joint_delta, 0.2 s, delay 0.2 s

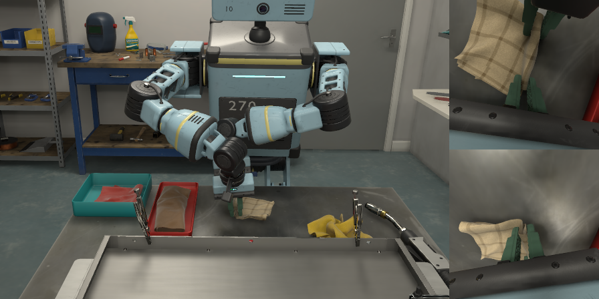R joints 109 20 -107 85 -75 74 57, 464 -65 16, -26 8 -96, 6 -99 -10, 13. L joints 106 -4 -107 101 -112 86 -70, 376 -70 18, 27 11 -96, 3 -99 -10, 12. Torso joints 446. Base. Camera 1623 -62 659, -93 -3 -36, -4 100 1

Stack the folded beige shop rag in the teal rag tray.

R499494501496500500502494 L502508499509499500502495 B500500500
